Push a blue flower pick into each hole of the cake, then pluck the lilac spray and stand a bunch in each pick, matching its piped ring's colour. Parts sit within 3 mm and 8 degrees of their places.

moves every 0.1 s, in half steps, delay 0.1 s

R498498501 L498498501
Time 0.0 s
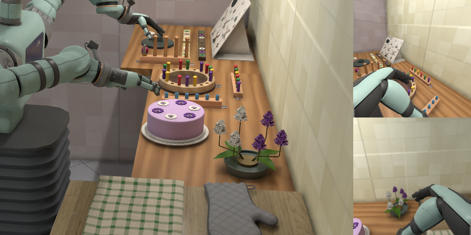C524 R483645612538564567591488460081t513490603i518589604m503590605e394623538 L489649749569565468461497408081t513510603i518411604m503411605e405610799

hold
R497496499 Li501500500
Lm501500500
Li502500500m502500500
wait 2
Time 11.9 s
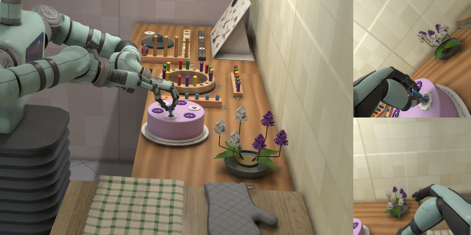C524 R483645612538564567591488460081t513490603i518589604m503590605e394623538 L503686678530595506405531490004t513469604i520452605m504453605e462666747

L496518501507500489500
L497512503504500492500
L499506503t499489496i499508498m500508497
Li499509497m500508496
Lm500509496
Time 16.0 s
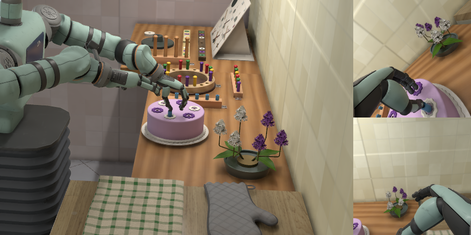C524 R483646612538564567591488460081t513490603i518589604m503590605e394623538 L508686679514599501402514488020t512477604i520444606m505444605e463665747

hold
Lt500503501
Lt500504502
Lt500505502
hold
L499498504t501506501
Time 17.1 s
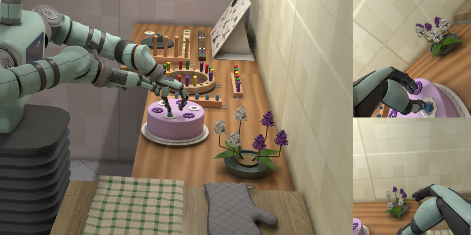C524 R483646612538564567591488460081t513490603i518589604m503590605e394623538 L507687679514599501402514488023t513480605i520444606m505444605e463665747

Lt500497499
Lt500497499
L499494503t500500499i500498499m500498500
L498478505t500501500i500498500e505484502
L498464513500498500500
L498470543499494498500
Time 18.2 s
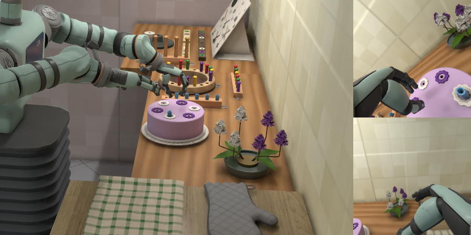C524 R483646612538564567591488460081t513490603i518589604m503590605e394623538 L508682696517599503403517481024t513479605i520442606m506442605e457662763

L501524608503486497500
L501524608503486497500
L501524608502486495500
L500522606502486495500
L500524606502486495500e444478553
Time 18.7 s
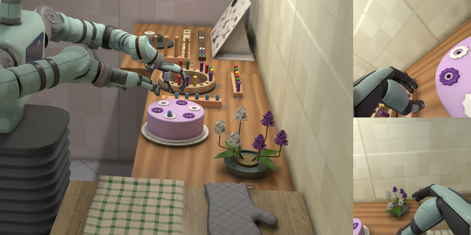C524 R483646612538564567591488460081t513490603i518589604m503590605e394623538 L509690729520598507408522468024t513479605i520442606m506442605e442661784

L501526601501486496500e448476545
L500534580501488496500
L498540556501490496500
L499538528501494497500
L499530509
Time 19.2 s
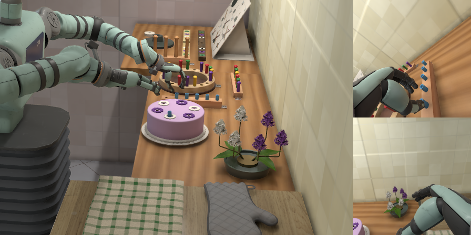C524 R483645612538564567591488460081t513490603i518589604m503590605e394623538 L509699753523597510413526457024t513479605i520442606m506442605e428658794

L498516501
hold
hold
L497496499
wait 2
L499496498
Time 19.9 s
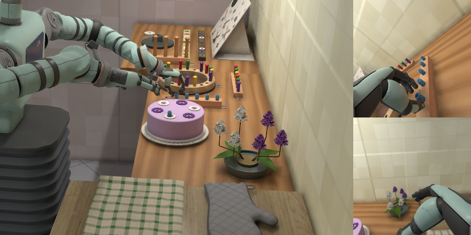C524 R483645612538564567591488460081t513490603i518589604m503590605e394623538 L509704754523597511414526457024t513479605i520442606m506442605e428660794

hold
L497498499
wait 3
L498498501t500494500i500506500m500505500
L498500501m500510500
L498502501i500506500m500505500
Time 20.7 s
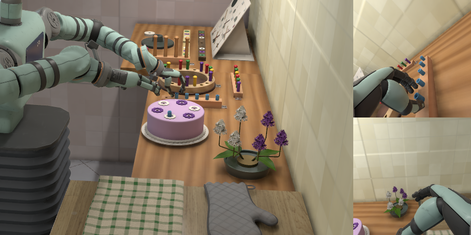C524 R483645612538564567591488460081t513490603i518589604m503590605e394623538 L509704753523597511414526457024t513479605i520442606m506442605e428660794

Lt500495500i500506500m500505500
Lt500497500i500503500m500501500
Lt500496499i499503499m500503499
Lt501491497i499504498m500505498
Lt501487495i499506497m499507497
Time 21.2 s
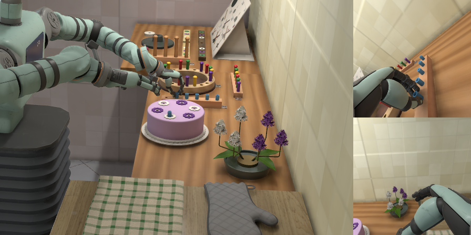C524 R483645612538564567591488460081t513490603i518589604m503590605e394623538 L509704754523597511414526457009t513472605i520450606m506450605e428661794

hold
L500492500
L500476500
L497460499500502500500
L499440490500510500500i499505499
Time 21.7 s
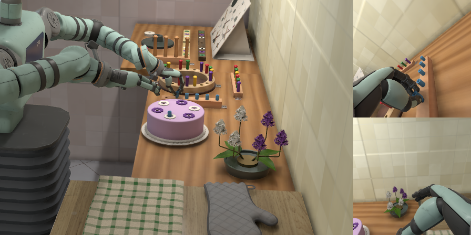C524 R483645612538564567591488460081t513490603i518589604m503590605e394623538 L509702754523597511414526457005t513469604i520452604m505452604e428660794

L500426477500518500500
L503430448501526502500t500493498m500504499e523468494
L507442422503532501500t499495499i499505498m501503499
L509458404503534501500
L511474397501534502500t499493498
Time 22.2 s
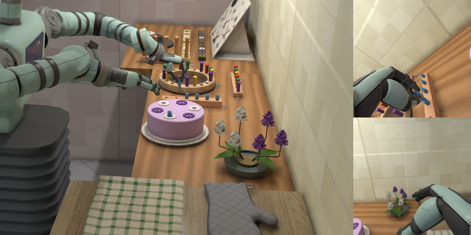C524 R483645612538564567591488460081t513490603i518589604m503590605e394623538 L510687745524597508408525471004t513469603i520451605m505453605e433653793

L510480395498534501500t500491497
L509484396500534500500t500489496m499504498
L509486396500534500500i498505498
L510486395500534500500
L510486395501534502500m500505498
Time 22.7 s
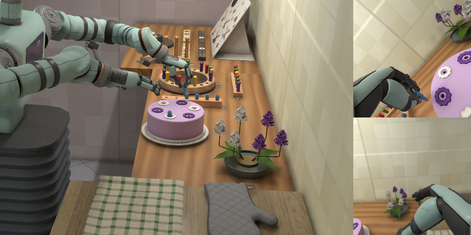C524 R483646612538564567591488460081t513490603i518589604m503590605e394623538 L514681714525597501403524505004t513469604i520452605m505453605e447657780

L509486397501532502500
L507490404498530501500
L506496420498526501500
L505508446500520500500
L502516470499514498500
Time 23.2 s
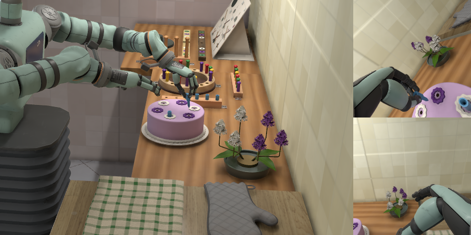C524 R483646612538564567591488460081t513490603i518589604m503590605e394623538 L517679686522597495408523533004t512469604i520452605m505453605e458659764

L500512487497508499500
hold
hold
hold
hold
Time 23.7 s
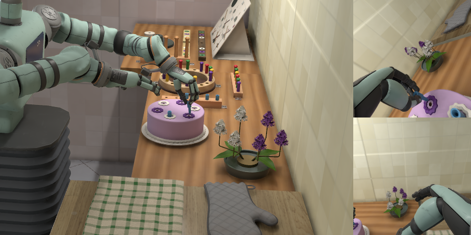C524 R483646612538564567591488460081t513490603i518589604m503590605e394623538 L518682682522597493411523539004t512469604i520452605m505453605e459660762

hold
L498498505
hold
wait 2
L498502501506500506500t501488496i499507498m500507497
L498506501512498511500t501487495i499508497m500507496
